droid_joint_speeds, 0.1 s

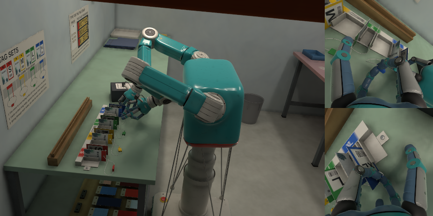R joints 105 48 -103 127 -122 62 106, 441 -103 23, 46 12 -88, -88 -8 -47, 0, tips 0 -3 109, 76 0 122, 0 8 113, -75 0 122. L joints 117 13 -105 124 -131 93 130, 403 -6 57, 82 -2 -57, 55 -24 80, 2, tips 0 7 111, 76 0 121, 0 -8 111, -75 0 122. Torso joints 310. Base. Camera 227 1302 788, 0 -89 -46, -100 -5 8

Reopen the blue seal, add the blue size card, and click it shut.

[0.00, 0.00, 0.00, 0.00, 0.00, 0.00, 0.00, 1.00, 0.000, 0.000, 0.000, 0.000, 0.000, 0.000, 0.000, 0.000, 0.000, 0.000, 0.000, 0.000, 0.00, 0.00, 0.00, 0.00, 0.00, 0.00, 0.00, 1.00, 0.000, 0.000, 0.000, 0.000, 0.000, 0.000, 0.000, 0.000, 0.000, 0.000, 0.000, 0.000, 0.000, 0.000, 0.000, 0.00]
